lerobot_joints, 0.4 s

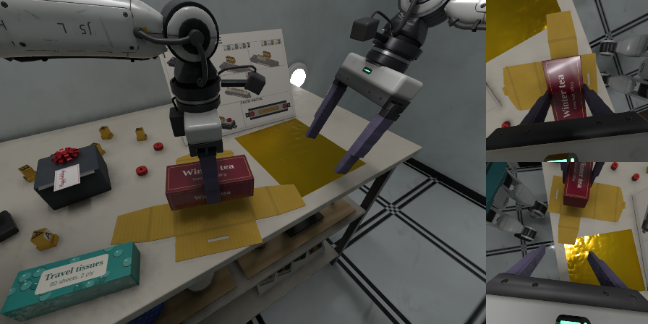R joints 124 37 -120 80 -43 80 -70, 503 -166 134, -8 34 -94, 97 24 0, 108. L joints 118 21 -107 93 -65 83 -10, 451 68 90, 0 0 -100, -97 -24 0, 74. Torso joints 269. Base. Camera 154 1 397, 76 1 -65, 1 -100 0
{"right_j1.pos": 124.0, "right_j2.pos": 36.7, "right_j3.pos": -119.7, "right_j4.pos": 80.0, "right_j5.pos": -43.5, "right_j6.pos": 80.4, "right_j7.pos": -70.1, "right_grip.pos": 84, "left_j1.pos": 117.5, "left_j2.pos": 21.3, "left_j3.pos": -106.8, "left_j4.pos": 93.0, "left_j5.pos": -64.6, "left_j6.pos": 83.0, "left_j7.pos": -9.9, "left_grip.pos": 58, "t1.pos": 269.3, "forward.pos": 0.0, "left.pos": 0.0, "turn_left.pos": 0.0}

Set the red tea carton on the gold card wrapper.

{"right_j1.pos": 124.0, "right_j2.pos": 36.8, "right_j3.pos": -119.7, "right_j4.pos": 80.1, "right_j5.pos": -43.5, "right_j6.pos": 80.4, "right_j7.pos": -70.1, "right_grip.pos": 84, "left_j1.pos": 112.2, "left_j2.pos": 21.4, "left_j3.pos": -109.9, "left_j4.pos": 95.8, "left_j5.pos": -70.0, "left_j6.pos": 77.1, "left_j7.pos": -7.7, "left_grip.pos": 55, "t1.pos": 269.4, "forward.pos": 0.0, "left.pos": 0.0, "turn_left.pos": 0.0}
